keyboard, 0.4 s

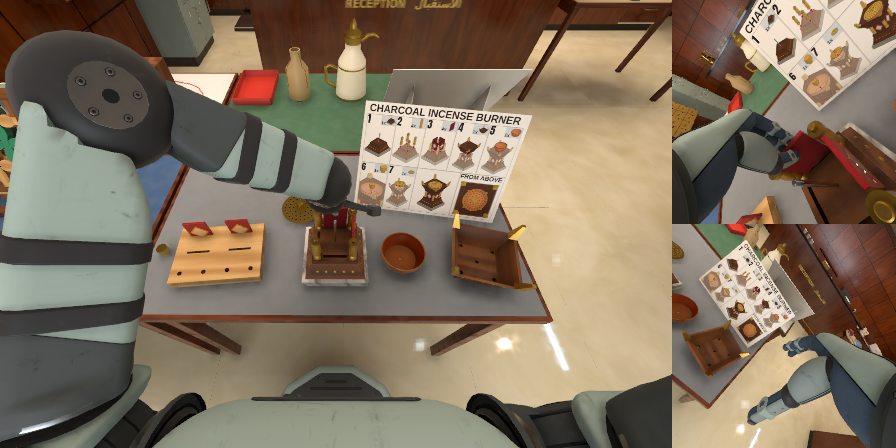R 471 239 179, 0 100 0, 0 0 100, 81, tips 13 -11 103, 20 89 104, 5 90 105, -9 34 55. L -2 493 381, 1 100 2, 0 2 -100, 1, tips 12 -31 104, 19 -45 105, 3 -43 103, -8 -36 47. Base. Head 0 55. Camera 656, 0 82 57, 100 0 0

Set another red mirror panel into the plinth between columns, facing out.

L> f3 x1 middle 0 -4 2
